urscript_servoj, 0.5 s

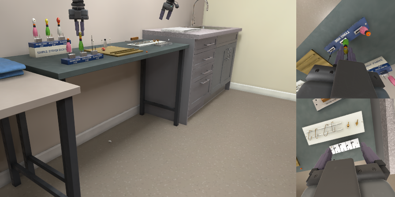R joints 35 92 -99 119 -6 -27 93, 257 -451 1043, 34 0 -94, 0 -100 0, 94. L joints -8 83 -55 104 -29 -19 -129, 176 487 970, -1 0 -100, 70 71 -1, 15. Torso joints 720. Base. Camera -908 1319 1099, 56 -75 -35, -80 -60 3
servoj([0.6079, 1.6082, -1.7295, 2.0772, -0.1114, -0.4673, 1.6188]) # right
rq_move(0) # right
servoj([-0.1321, 1.4571, -0.9585, 1.8221, -0.5133, -0.3310, -2.2427]) # left
rq_move(215) # left
set_torso([0.720])
set_base([0.000, 0.000, 0.0000])

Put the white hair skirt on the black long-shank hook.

servoj([-0.1323, 1.4572, -0.9589, 1.8208, -0.5116, -0.3308, -2.2510]) # left
rq_move(174) # left
set_base([0.000, 0.000, 0.0001])
